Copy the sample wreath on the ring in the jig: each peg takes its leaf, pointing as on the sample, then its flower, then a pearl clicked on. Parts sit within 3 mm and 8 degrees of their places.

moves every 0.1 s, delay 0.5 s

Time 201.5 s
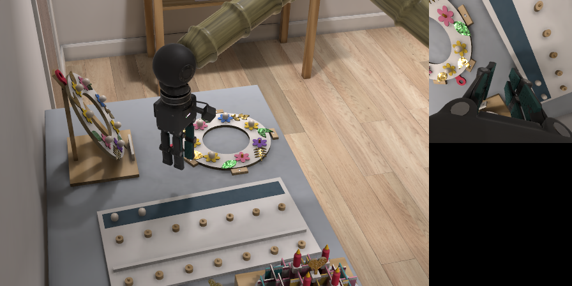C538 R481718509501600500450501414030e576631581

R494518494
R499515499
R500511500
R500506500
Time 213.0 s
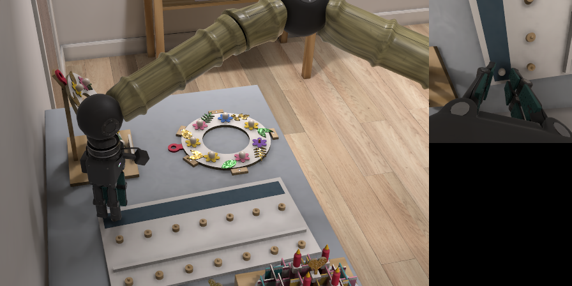C538 R449729484500600501483501401030e548647546

R500506499
R500504499
hold
R500501500
R500500500500500500470
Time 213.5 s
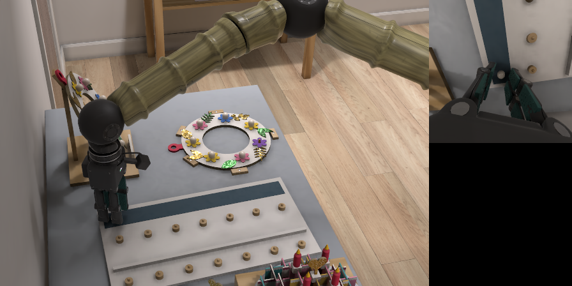C538 R450732483500600501483501402030e548648546

hold
hold
hold
hold
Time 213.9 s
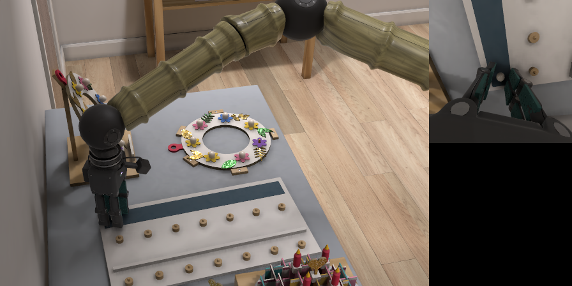C538 R450734483500600501483501402030e548649546

hold
R501497500
R501493500
R500484500e502490498
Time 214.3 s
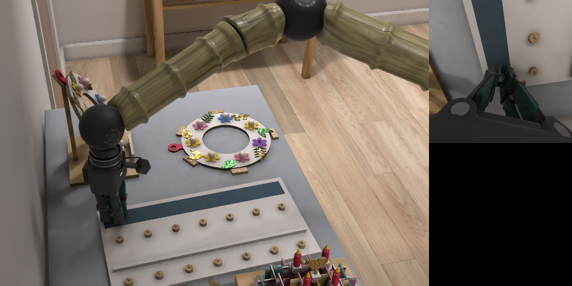C538 R450734483500600501483501402011e548649546

R500476500
R503471502
R508471506
R518477515
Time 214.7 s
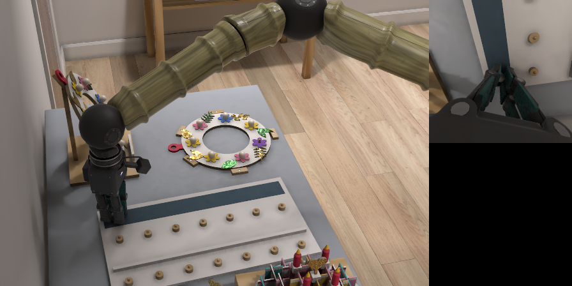C538 R450734483500600501483501401010e548649546

R530485524
R541492533
R548497539
R552500542
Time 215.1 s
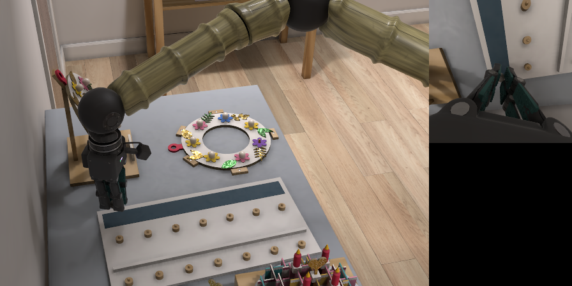C538 R451724484500600501483501401010e549644546

R553500543e543490550
R553499542
R553499542
R554500543
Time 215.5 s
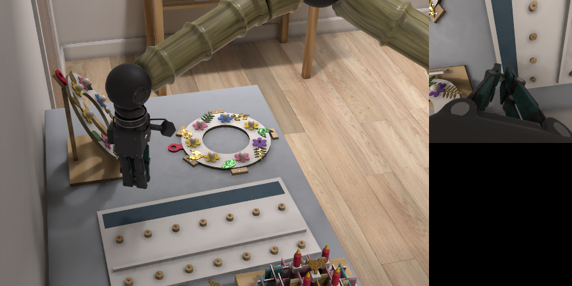C538 R465718495499600501483501401010e559637560

R554500544
R553500543
R553500542
R552502541
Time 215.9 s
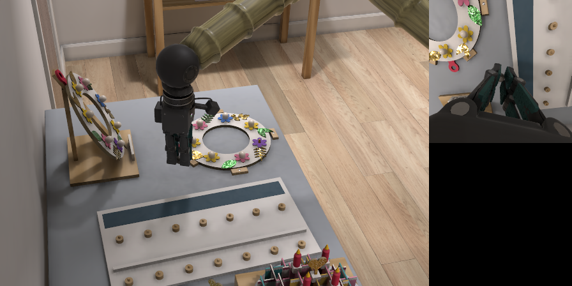C538 R487718514499600500483500401010e577633583

R549505540
R541510533
R530514523
R517518513
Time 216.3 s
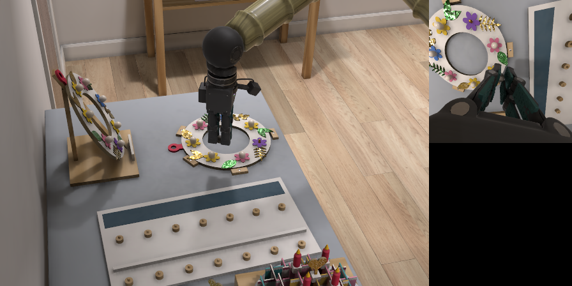C538 R509718533499600500483500401010e599635603

R508519506
R502516502
R501512500
R500507500
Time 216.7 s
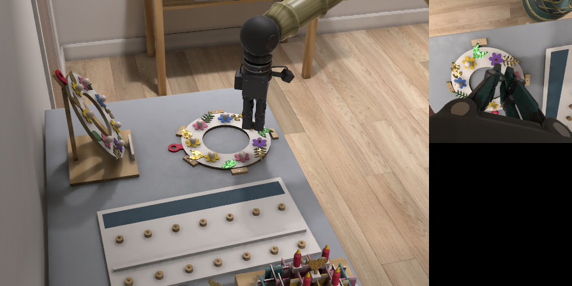C538 R528721548499600500483500401010e622643617

R500504500
hold
hold
hold
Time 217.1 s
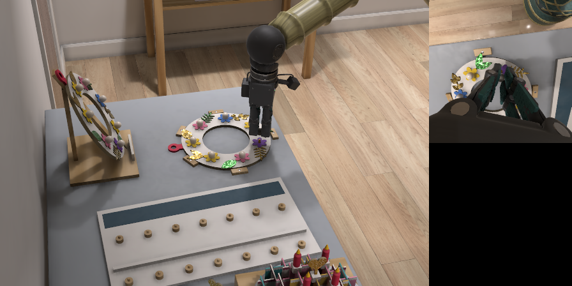C538 R531728551500600501483501401010e626648620

R500501499
R500503499
R500504499
R500504499
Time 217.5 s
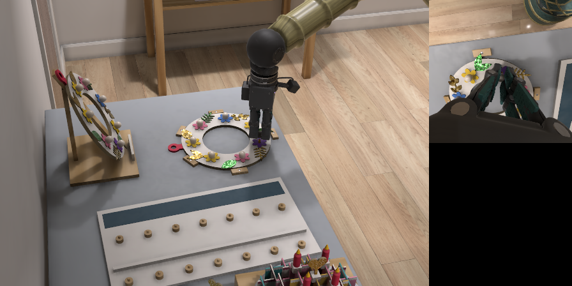C538 R531730551500600500483500401010e626648620

R500504499
R500504499
R500504499
R500505500
R500505500
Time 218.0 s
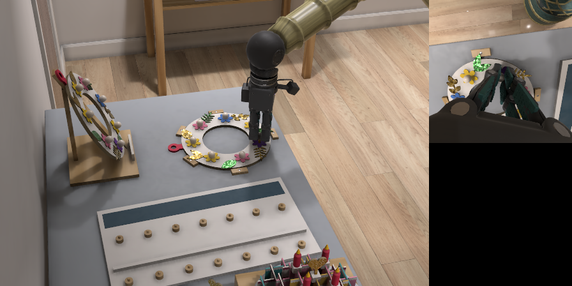C538 R531731551500600501483500401010e626648620

R500505499
R500506499
R500508500
R500508500
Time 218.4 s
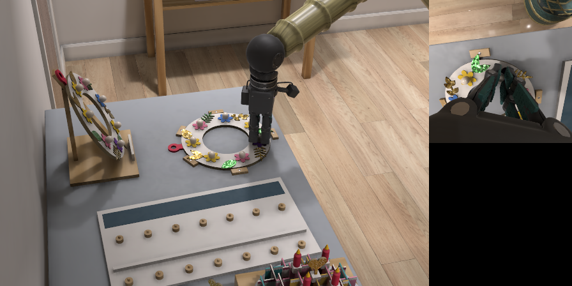C538 R531733551500600501483501401010e625649620

R500509500
R500507500
R500505500
R500503500
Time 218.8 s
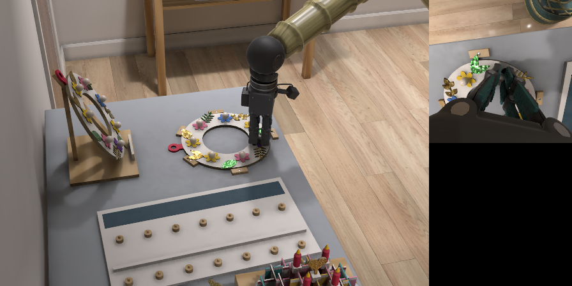C538 R531734551500600501483501401010e625649620

R500501500
R500500500
hold
hold
R499500499500500500510
R499500499500500500509
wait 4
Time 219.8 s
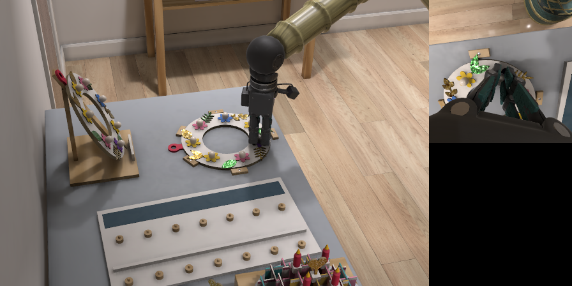C538 R531734551500600500483500401010e625649620

R500497500
R501494500500500500540
R500486499500500500540
R500478499500500500540
R499469500500500500540
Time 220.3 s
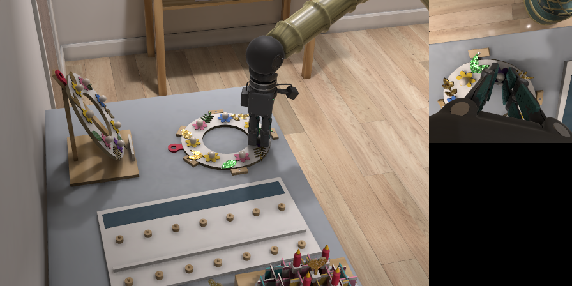C538 R531734551500600500483500401020e625649620

R499464502500501500540
R498462504500501500540
R497462505e505493499
R497462506e503493498
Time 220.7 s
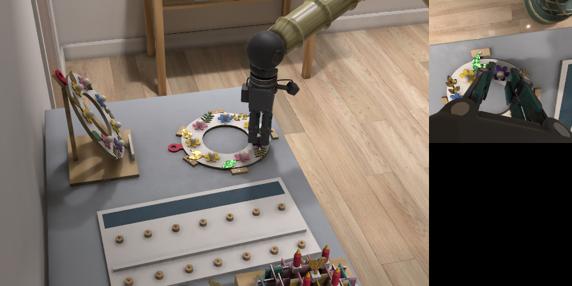C538 R531730551500600500483500401043e626648620

R497463506e503491498
R497468505e502492498
R497475504
R498483502
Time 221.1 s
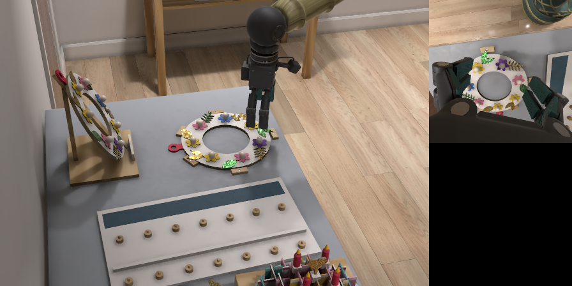C538 R530715552499600500482500402111e629644620

R499491501
R500497500
hold
hold
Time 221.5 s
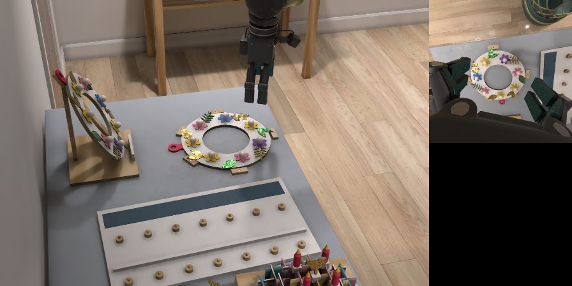C538 R529700555500600500482500402111e630641619

hold
hold
R500500499
hold
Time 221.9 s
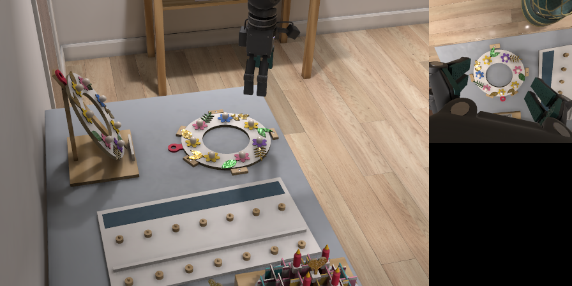C538 R529697555500600500482500402111e631640619

R500500499
hold
hold
hold
